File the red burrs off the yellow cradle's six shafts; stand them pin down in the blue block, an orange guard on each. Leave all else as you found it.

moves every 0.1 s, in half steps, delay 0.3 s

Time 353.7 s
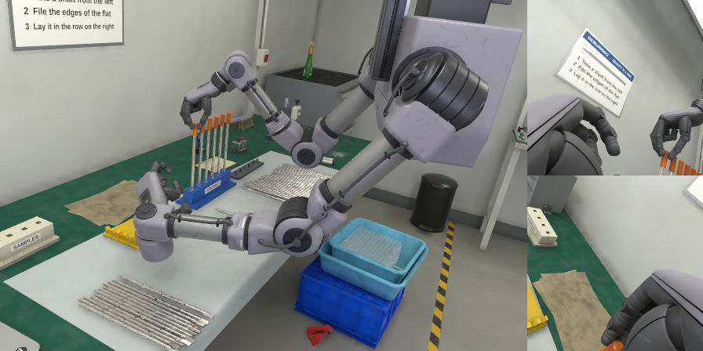C522 R458595565495600504400496497007t515534624i521553625m505559625r488543555l472540551e544600551 L454613504530509595571564471009t515471608i522437609m505457574r489460566l473462559e529600431

R538460482508496514500m500508500r500499505l501497505
R567474467511498520500t500496500m500504500r500499505l501498506
R580486460512498524500t500499500r500499505l500499505
R578486463511500526500r500499505
R565486469510500522500r500499504l500500502
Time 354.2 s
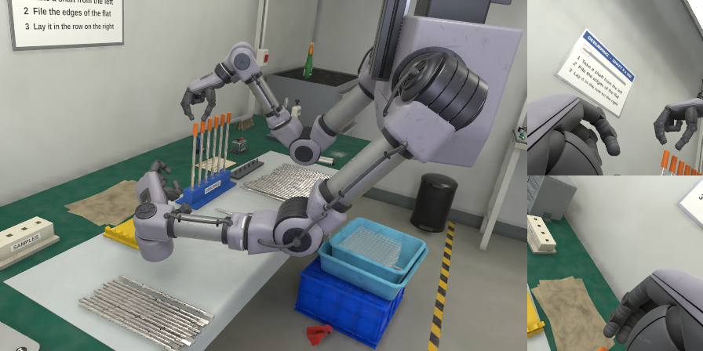C522 R461587563491599506401491493023t515527624i522564625m505567625r488542559l473539554e544599552 L454613504530509595571564471009t515471608i522437609m505457574r489460566l473462559e529600431

R551490475509500518500l500500501
R533494484506500511500i500501500r500499501
R522498492503500507500
hold
R502500498
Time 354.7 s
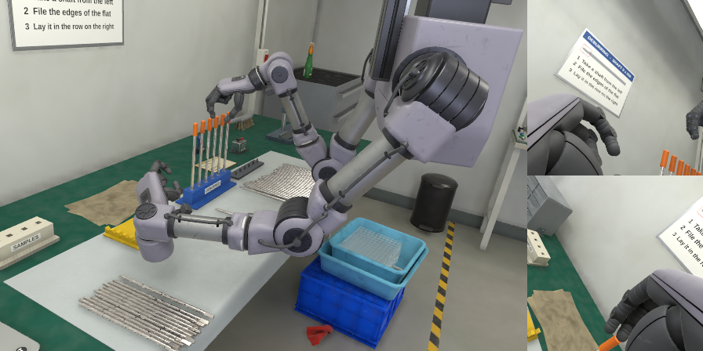C522 R478583555470594515405471491026t515526624i522567625m505568625r489541565l473538559e560609540 L454613503530509595571564471009t515471608i522437609m505457574r489460566l473462559e529600431

hold
hold
hold
hold
hold
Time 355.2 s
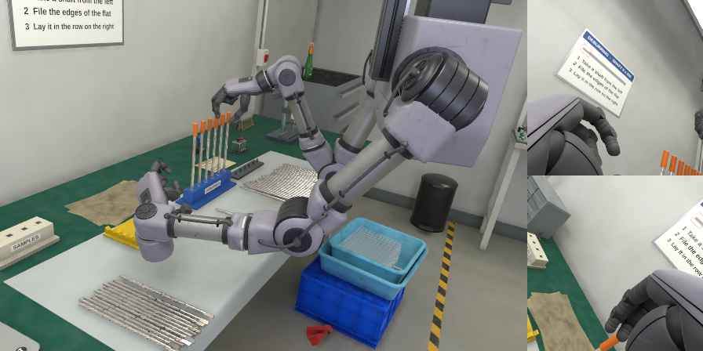C522 R481583554467593517406469491027t515526624i522567625m505568625r489540566l473538559e563610537 L454613504530509595571564471009t515471608i522437609m505457574r489460566l473462559e529600431

hold
hold
hold
hold
hold
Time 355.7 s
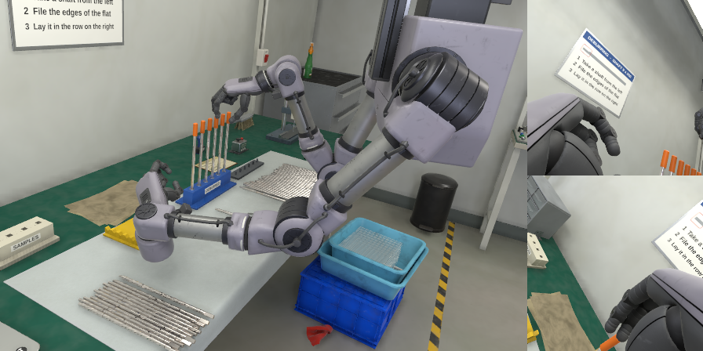C522 R481583554468593517405469491027t515526624i522567625m505568625r489540566l473538559e563610537 L454613504530509595571564471009t515471608i522437609m505457574r489460566l473462559e529600431

hold
hold
hold
hold
hold
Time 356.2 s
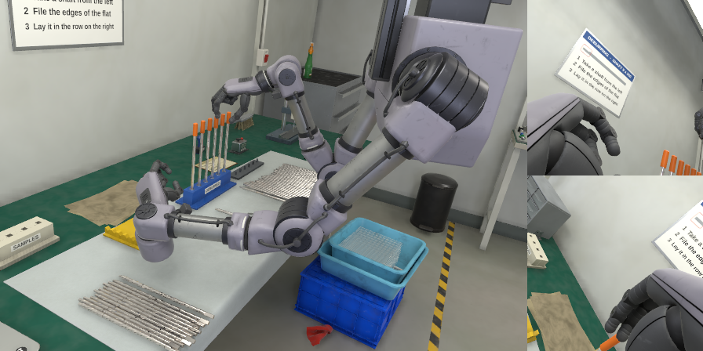C522 R481583554468593517405469491027t515526624i522567625m505568625r489540566l473538559e563610537 L454613504530509595571564471009t515471608i522437609m505457574r489460566l473462559e529600431

done
